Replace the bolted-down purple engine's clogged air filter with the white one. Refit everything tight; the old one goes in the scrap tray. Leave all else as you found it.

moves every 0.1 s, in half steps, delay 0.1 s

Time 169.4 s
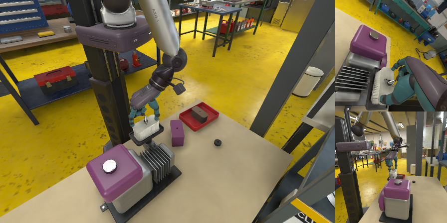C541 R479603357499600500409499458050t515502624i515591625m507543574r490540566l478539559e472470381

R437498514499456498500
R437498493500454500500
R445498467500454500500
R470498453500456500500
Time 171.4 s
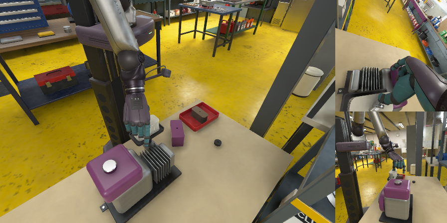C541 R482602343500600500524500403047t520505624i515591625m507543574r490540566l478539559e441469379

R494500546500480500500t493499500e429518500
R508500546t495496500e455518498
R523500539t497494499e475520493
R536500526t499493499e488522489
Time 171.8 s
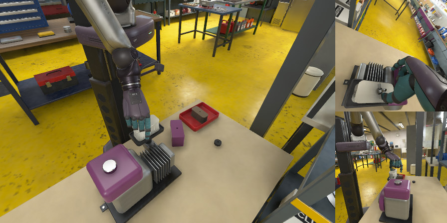C541 R482602350499600500533500405045t512507625i515591625m507543574r490540566l478539559e432472379

R542500512t501493499e504518486
R540498494t504495500e517512486
R534498476t506497500e524506490
R523498466t507500501e519502494
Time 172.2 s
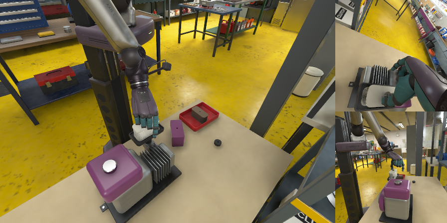C541 R489603350499600500533501406055t511498623i515591625m507543574r490540566l478539559e433474377

R506498458t506503501e510500499
R487498460t504505501e496498501
R471498469t502507501e481498506
R459498484t500508501e470498510
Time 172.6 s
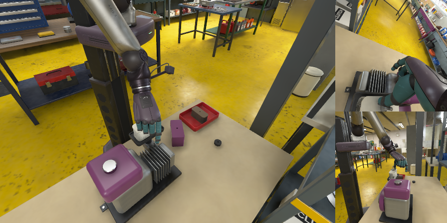C541 R488602343500600501533501405054t519498624i515591625m507543574r490540566l478539559e434474377

R456500499t498507500e455502510
R459500517t495505500e445508511
R469500533t494502500e446512509
R482500542t493499500e460508506
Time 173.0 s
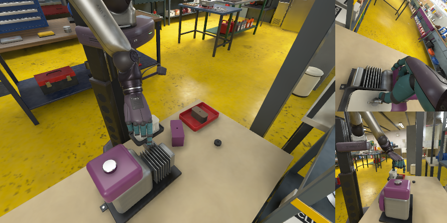C541 R482602344500600500532500405044t518508625i515591625m507543574r490540566l478539559e426475379

R500500546t494497500e484506501
R517500541t496494499e505506494
R533500531t499493499e522504489
R540500514t501492499e531504486
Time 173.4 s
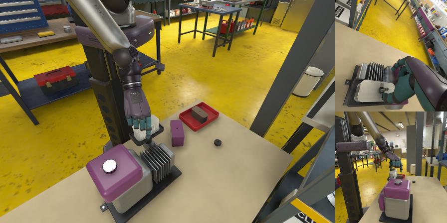C541 R483602350500600500532500405046t510507624i515591625m507543574r490540566l478539559e425476378

R544500499t503493500e538502486
R536498482t505495500e534500489
R526498469t507499501e527498493
R511498461t507502501e514498498
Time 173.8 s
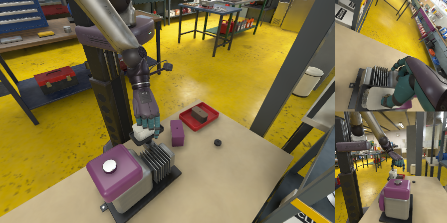C541 R489603349500600500533501406055t512497624i515591625m507543574r490540566l478539559e431476376

R493498458t505504501e501498502
R476498466t503506501e485496505
R464498478t500508501e473496509
R456498495t498508500e466498511
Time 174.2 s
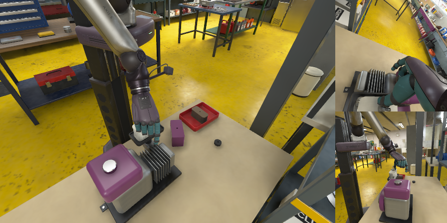C541 R487603343500600500532501405053t520499624i515591625m507543574r490540566l478539559e429476377

R457498511t496507500e462498514
R464498526t493504500e464500513
R477500539t493500500e474500510
R495500544t494497500e487502504
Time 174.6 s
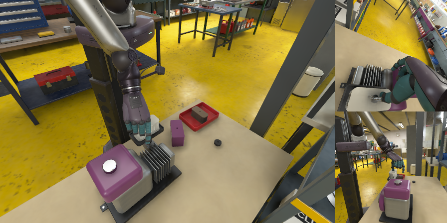C541 R481602345500600500532500405043t517509625i515591625m507543574r490540566l478539559e424476379

R511500543t496495499e501504497
R528500535t498493499e516504491
R538500521t500492499e529504486
R544500505t502493500e535504485
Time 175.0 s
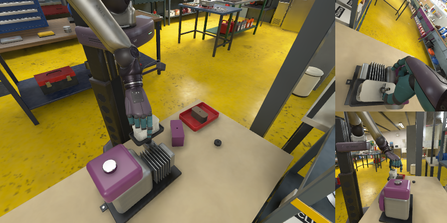C541 R484603351500600500533500405047t510505624i515591625m507543574r490540566l478539559e425476378

R542498487t504494500e536502487
R533498473500494500500t506497501e527500491
R522498464499482498500t507500501e512498498
R509498463499470498500t506503501e486502502
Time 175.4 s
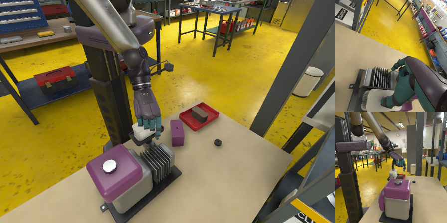C541 R490603348500600501537501407057t514496624i515591625m507543574r490540566l478539559e430477376

R494498468500462500500t504506501e458510507
R481498481498458501500t502508501e435516512
R472498496498456501500t498508501e424520518
R473498507497462499500t496507500
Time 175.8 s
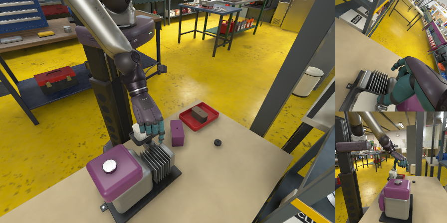C541 R489603344499600500558501418050t523503625i515591625m507543574r490540566l478539559e422478378

Rt493503500
Rt494500500
Rt495497500
Rt496496500
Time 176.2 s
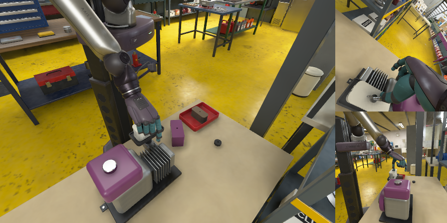C541 R487602344500600500565500424045t516508625i515591625m507543574r490540566l478539559e416480379

Rt497495499
R495500512500490500500t498494499
R490500528500476500500t499494499e468506512
R494498546500464500500t499493499e459510517
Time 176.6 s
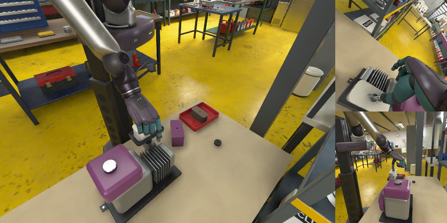C541 R486603346500600500569500428047t515505624i515591625m507543574r490540566l478539559e414480380

R503498556500456500500t500493500e462510514
R518498555500454500500e483508505
R534498548502454499500t503497500e505504494
R527498540502464499500
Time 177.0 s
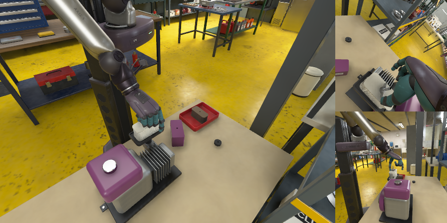C541 R488603355500600500586500449055t513497624i515591625m507543574r490540566l478539559e410482382

R501498531500478500500t503503500
R469498520t501504501
R447498504t500503501
R449498493
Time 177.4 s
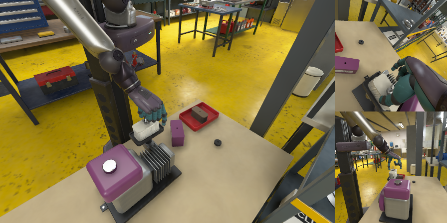C541 R485602359500600500591500458051t516501625i515591625m507543574r490540566l478539559e407481384

hold
R489500497
hold
hold
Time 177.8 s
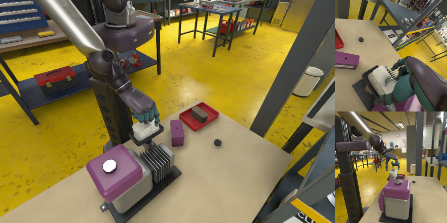C541 R481602357500600500591500458050t516502625i515591625m507543574r490540566l478539559e405481386

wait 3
R503500501
hold
R503500501
hold
hold
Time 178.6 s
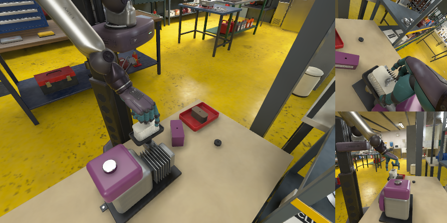C541 R482602357500600500591500458050t516502625i515591625m507543574r490540566l478539559e405481385

R501498502t499510500i500489500
R501498502500494500500
R501498504502460499500i500489500e541476489
R499500503502422499500t500508500i500488500e596454473
R502498499499396498500t500508500i500488500e645444462
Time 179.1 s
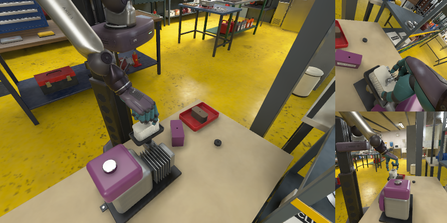C541 R481603358499600501597501478034t515512625i515578626m507543574r490540566l478539559e411478384

R504496499499394498500t500508500i500487500e659458460
R504496499499426498500t500509500i501489500
R500496500500466500500t500511500i500494500e563490488
R497498503500512500500t500512500i500495500
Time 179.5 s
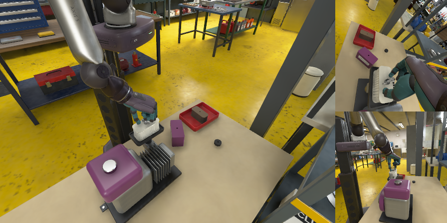C541 R482602357500600500597500526016t515523625i515564626m507543574r490540566l478539559e432472378

R497498503500544500500t501511497i502488497m499500499r500500499l501500500
R499498504500562500500t500505499i500498499m499500500r500500501l501500501
R499498503500568500500i500501500
R499500503500570500500t500499500i499501500r500500501
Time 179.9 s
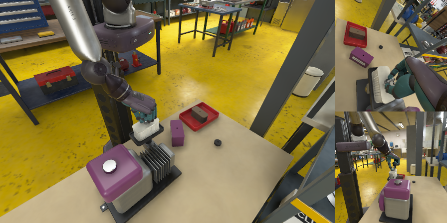C541 R482602357500600500600500495006t514531624i516560625m506543574r490540566l479539560e426471381

R499500504500570500500t502506498i501492498m500500499r500500498l500500499
R500502506501568502500t502514496i502485495m500500497r500500497l500500497e317610539
R497500505501568502500t503516495i503485494e304660552
R499496503500568500500t504513496i502487495m500500497r500500497l501500497
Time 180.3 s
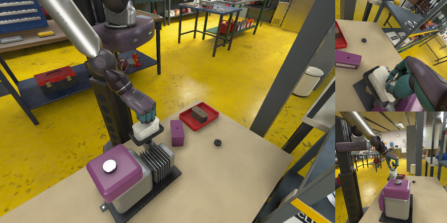C541 R482603358499600501589501454002t512534623i516557624m506544572r490540564l479539558e399486387

R497496499497570499500t505510497i502489496m500500497r500500497e389658542
R497498499497572499500t503507498i501492497m500500497l501501498e442626523
R499498498498572501500t502504499i501493498m500500497r500500497l500500498e482582497
R500500500498570501500t502502500i501495499m500500497l500500498e517540474
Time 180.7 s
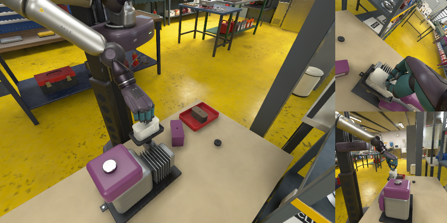C541 R482602358500600501562501421000t514536622i517556624m506544569r490540561l479540555e385510392

R500500500498570501500t502500500i500497499m500500497r500500497l500500498e547498451
R501502502498570501500t502499501i500499500m500500497r500501498l500501498e570474438
R501502502498570501500t502498501i499500500m500500499r500502499l500501499e589460432
R501502502498570501500t502498501i499502501m500500501r500502501l500500501e586470435
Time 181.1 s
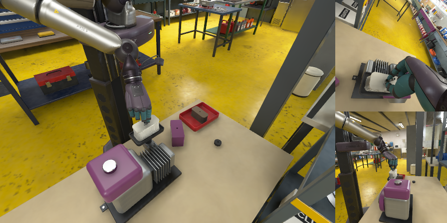C541 R482602358501600500524500403000t513534623i517555624m506544565r490540558l479540553e395507383

R500502500499570503500t503498501m500500503r500501502l500500502
R500502500501570502500i499501501m500500504r500500503l500499503
R498502501501570502500t503500500i499504500r500499503
R499502503500570500500m500500503l501499502
